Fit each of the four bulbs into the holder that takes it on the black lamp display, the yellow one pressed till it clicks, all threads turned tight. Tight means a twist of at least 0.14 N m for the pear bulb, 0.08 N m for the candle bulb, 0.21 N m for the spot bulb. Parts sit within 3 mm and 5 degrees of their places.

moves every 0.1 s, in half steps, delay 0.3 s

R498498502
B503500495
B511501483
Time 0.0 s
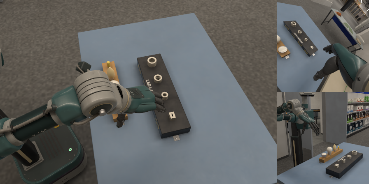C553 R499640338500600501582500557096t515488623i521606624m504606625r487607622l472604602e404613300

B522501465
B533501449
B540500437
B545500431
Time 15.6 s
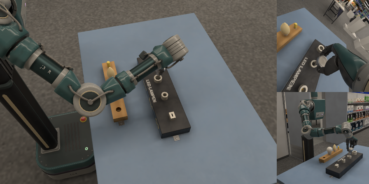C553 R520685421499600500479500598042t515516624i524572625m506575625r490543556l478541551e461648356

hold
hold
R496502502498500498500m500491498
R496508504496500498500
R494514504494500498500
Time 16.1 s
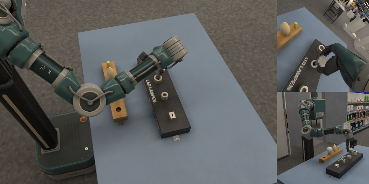C553 R520686421499600500479500598042t516517624i524572625m506575625r490543556l478541551e460648356

R494518504
R496520502498500498500
R498518502
R498514502
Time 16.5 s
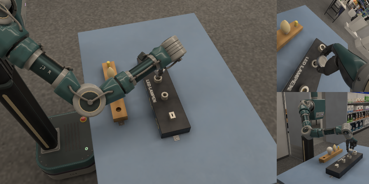C553 R520687421500600498479502598042t516517624i523572625m506575626r490543556l478541551e460649356

R498508502
hold
Rt499515497
hold
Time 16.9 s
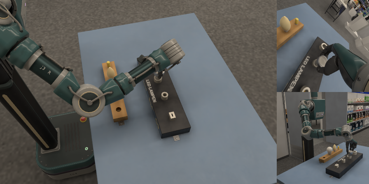C553 R520691421501600497479503598042t516517624i523572625m506575625r490543556l478541551e459650357

hold
R496506502t500521496i499492499m500489497
R496508502498502500500t501522496i499491499
R498508502500522500500m500488497
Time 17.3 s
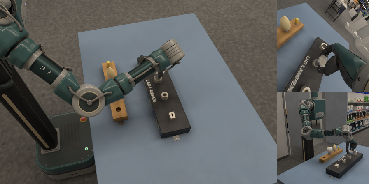C553 R520692421501600497479503598042t515517624i523572625m506575625r490543556l478541551e459650357

R500508504500546500500
R502508502502576502500
R502508502502596502500
R502508500504606500500
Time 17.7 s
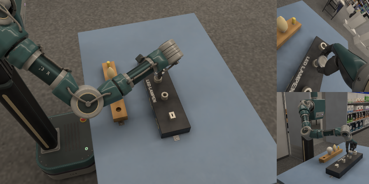C553 R520692421501600497490503599041t515516624i524571625m506574625r490543556l478541551e458651356

R502508500504608498500
R502506500504608496500e449548516
R502506498502604496500
R502504498500592498500
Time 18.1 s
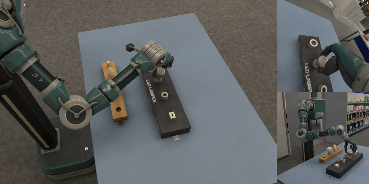C553 R520692421498600499554502584041t515516624i524571625m506574625r490543556l478541551e449656350

R502504498500576500500
R502504498500550500500
R500504498498526500500
R500504498498510498500
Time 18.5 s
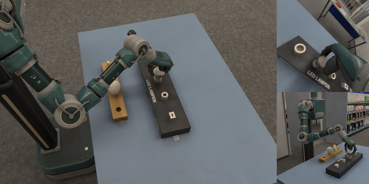C553 R521692421499600501593500536041t515516624i524571625m506574625r490543556l478541551e441666356

hold
R500504500500502500500
hold
R500504500500506500500
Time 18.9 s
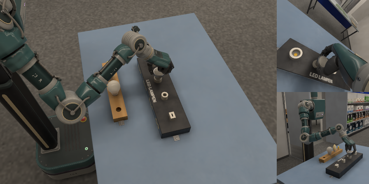C553 R521692421499600501599501514041t515516624i524571625m506573625r490543556l478541551e440668362

R500504498500526500500
R500504498500548500500
R500506498498556500500
R500504498498548500500
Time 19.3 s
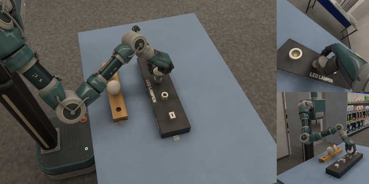C553 R521692421499600501600501510041t515516624i524571625m506573625r490543556l478541551e440669362

R498504496498530500500t501524495i499493498m500491497
hold
R500502496
hold
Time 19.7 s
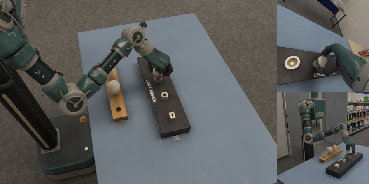C553 R521693421499600501597501476041t515515625i523570625m506573625r490543556l478541551e439671372

R500502496500496500500t500523495i499495499m500492498
R498500498500476500500t500522496i499496499m500493499
R496500502500450500500t500520496m500494499
R494500504500420500500t499519497
R492498505500396500500
